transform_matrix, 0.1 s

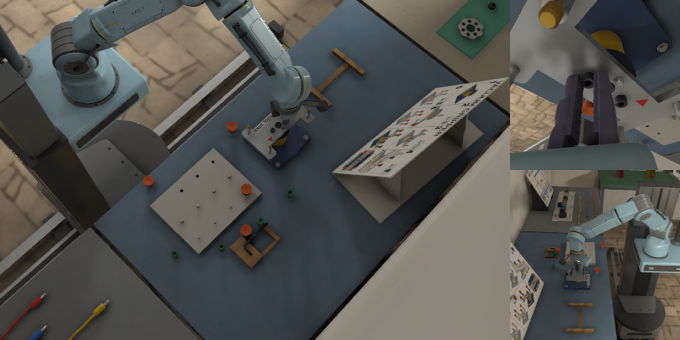R 341 -502 906, 1 1 -100, -56 -83 -1, 12. Base. Camera -267 -945 2387, 28 25 -93, 70 -72 2
matrix: 0.831 -0.556 0.007 0.341 -0.556 -0.831 0.011 -0.502 0.000 -0.013 -1.000 0.906; gripper: 0.012
base: 0.000 0.000 0.000

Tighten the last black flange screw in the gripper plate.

matrix: 0.736 -0.677 0.008 0.340 -0.677 -0.736 0.009 -0.503 0.000 -0.012 -1.000 0.904; gripper: 0.000
